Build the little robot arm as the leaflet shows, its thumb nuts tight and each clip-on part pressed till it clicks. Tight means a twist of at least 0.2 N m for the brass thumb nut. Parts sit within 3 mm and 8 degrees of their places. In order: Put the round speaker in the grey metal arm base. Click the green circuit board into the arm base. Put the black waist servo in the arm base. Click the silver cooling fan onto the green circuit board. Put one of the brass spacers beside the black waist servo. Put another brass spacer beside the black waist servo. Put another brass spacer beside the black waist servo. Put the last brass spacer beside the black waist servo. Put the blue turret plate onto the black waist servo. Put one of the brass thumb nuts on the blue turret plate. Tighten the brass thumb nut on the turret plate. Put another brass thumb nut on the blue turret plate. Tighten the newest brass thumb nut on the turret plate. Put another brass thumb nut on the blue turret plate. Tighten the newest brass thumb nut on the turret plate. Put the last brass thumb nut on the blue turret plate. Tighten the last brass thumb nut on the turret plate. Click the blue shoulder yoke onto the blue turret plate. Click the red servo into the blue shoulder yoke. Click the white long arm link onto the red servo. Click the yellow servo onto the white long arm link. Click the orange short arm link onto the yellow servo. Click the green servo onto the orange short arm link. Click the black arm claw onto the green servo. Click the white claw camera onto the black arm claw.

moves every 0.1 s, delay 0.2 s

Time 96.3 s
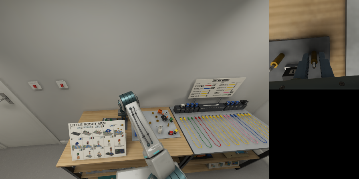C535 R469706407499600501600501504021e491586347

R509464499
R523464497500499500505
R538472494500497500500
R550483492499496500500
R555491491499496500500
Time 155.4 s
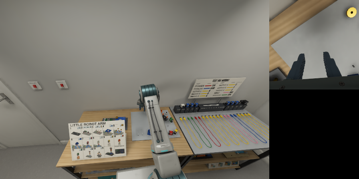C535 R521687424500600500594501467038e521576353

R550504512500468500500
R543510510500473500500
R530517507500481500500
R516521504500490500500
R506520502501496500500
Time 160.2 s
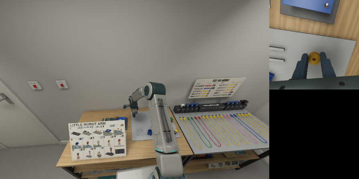C535 R493690405500600501462500592025e527571351

R448493478500459501500
R447493478500458500500
R448493478500459500500
R452496480500463500500
R460501483500468501500
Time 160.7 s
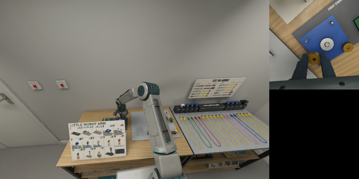C535 R466687393500600501409500542025e518570349

R472511488499478501500
R484518493500487500500
R494518497500495500500
R498512499
hold
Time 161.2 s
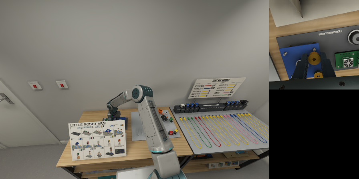C535 R451691387500600501400500502025e510576350

R500501500500500500500
hold
hold
R501504500
R502509499
R502511499
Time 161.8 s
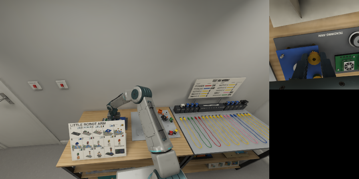C535 R451693387499600501400499502025e509578351

R501509500
R500508500
R500507500
hold
R500502500
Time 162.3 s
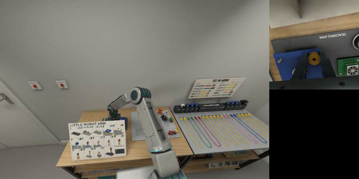C535 R451698386499600500400499502025e508580352

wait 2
R500502500500525500500
R500502500500550500500
R501502500500563500500
R501502500500564500500
R501502500500565500500
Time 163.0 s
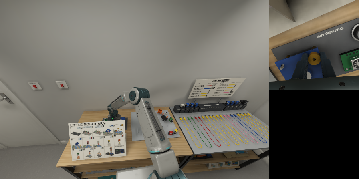C535 R451698387499600501406499533025e505579351

R501502500500565499500
R501502499500565499500
R501502499500565500500
R501502499500566500500
R501502499500566500500
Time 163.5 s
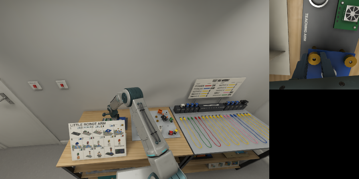C535 R451698387499600501488499599025e496576345

R501502499499565499500
R501502499499565500500
R501502498500565500500
R501501498500565500500e477502484
R501501498499565500500
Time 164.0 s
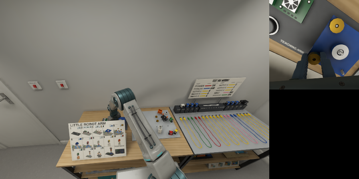C535 R451698387499600500585501553024e486575338

R501501498499565500500
R501501498500565500500
R501501499500565500500
R501501499500565500500
R500501499500565500500
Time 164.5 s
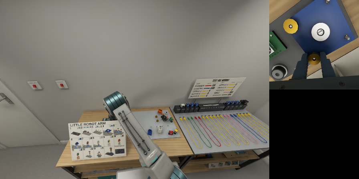C535 R451698387499600501585501447024e476575331

R500501499500565500500
R500501499500565500500
R500501499500565500500
R500500500500561500500
R500500500500540500500
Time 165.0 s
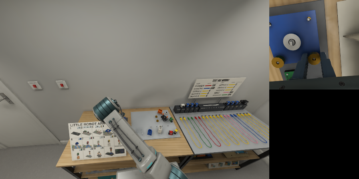C535 R451698386499600501488501401024e466579324

hold
R500500500500503500500
hold
hold
R500500500500500500510
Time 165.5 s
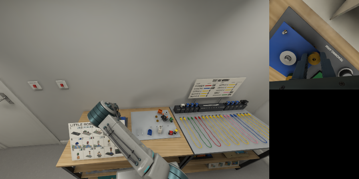C535 R451698386499600501436500424024e462582320

hold
hold
hold
R500500500500487500500
R500500500500464500500
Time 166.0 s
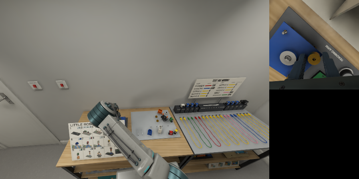C535 R451698386499600501435500424034e462582320

R501500500500447500500
R501500500500441500500
R500500500500440500500
R500500500500439500500
R500500500499439500500
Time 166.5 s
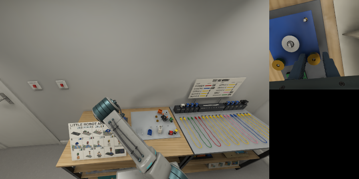C535 R451698386499600501503501400034e467579324

R500500500499440500500
R500500500500440500500
R500500500500440500500
R500500499500440500500e515497511
R500500500500440500500
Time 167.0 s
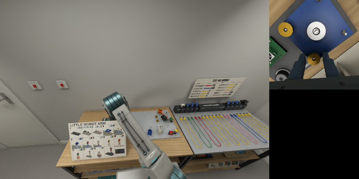C535 R451698386499600501589501454034e476576331

R500500500500440500500
R501500500499440500500
R501500500499440500500
R500500500500440500500
R500500500500440500500
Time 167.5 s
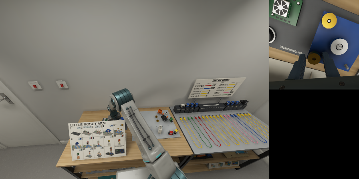C535 R451698386499600500584501554034e484574337

R500500499500440500500
R500500500500440500500
R500500500500440500500
R500500500500440500500
R500500500500440500500
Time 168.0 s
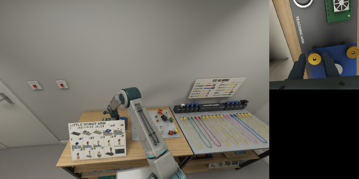C535 R451698386499600500494499600034e494575343

R500500500500440500500
R500500500500440500500
R500500500500440500500
R500500500500440500500
R500500500500452500500
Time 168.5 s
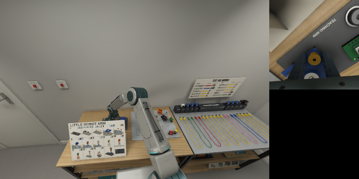C535 R451698386499600501410499544034e503578349

R500500500500475500500
R500500500500493500500
hold
hold
R500500499500500500466
hold
